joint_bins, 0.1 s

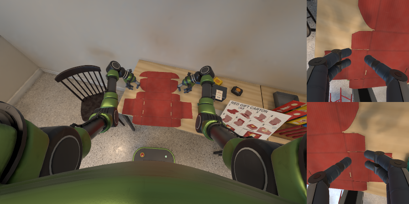R joints 9 25 66 50 -98 86, 614 -193 929, 0 17 -99, 0 -99 -17, 25, tips 0 -21 145, 12 20 147, -12 20 147. L joints 8 25 67 50 -98 86, 614 190 930, 0 -17 -99, -1 -99 17, 25, tips 0 21 146, 12 -21 147, -12 -21 147. Torso joints 748. Base. Camera 97 4 1733, 44 3 -90, 7 -100 0

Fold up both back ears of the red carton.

128 128 130 128 127 129 50 128 128 128 128 128 128 128 128 128 128 128 130 128 127 129 51 128 128 128 128 128 128 128 128 128 121 128 128 128
